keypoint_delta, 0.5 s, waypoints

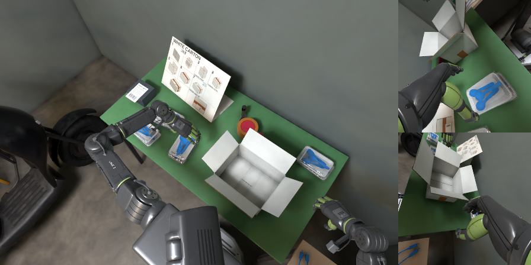R 378 1042 175, -1 100 1, -36 -1 93, 54, tips 16 16 124, 21 84 126, 4 87 125, -13 91 122, -28 92 108. L -154 1172 585, 0 99 13, -86 -7 50, 96, tips 15 20 118, 21 -112 122, 4 -114 121, -13 -115 118, -28 -112 97. Base. Camera 1311, -6 89 46, 100 7 0

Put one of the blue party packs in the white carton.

R500500499506500485493500517t500487500i500505500m500503500r500500500l500501499 L496507501499499502499501503t500500500i501496497m500501499r500500500l500500500 B500500500
